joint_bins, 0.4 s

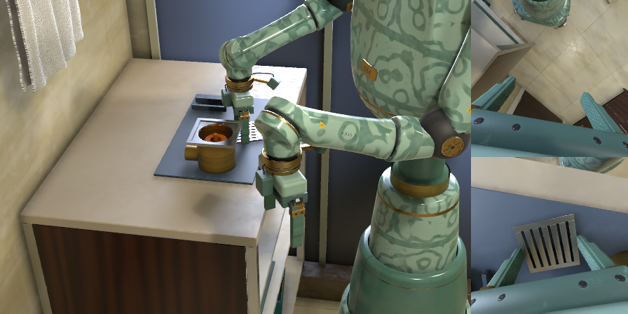R joints -12 28 -1 83 53 -84 33, 256 -416 19, 0 0 -100, 19 98 0, 89. L joints 12 -4 -14 94 49 -134 64, 387 142 164, 0 0 -100, 0 100 0, 110. Torso joints 589. Base. Camera 837 1184 1048, -28 -79 -55, -93 36 -4

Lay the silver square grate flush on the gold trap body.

125 129 131 137 131 120 138 191 128 128 128 128 128 128 128 255 128 128 128 128
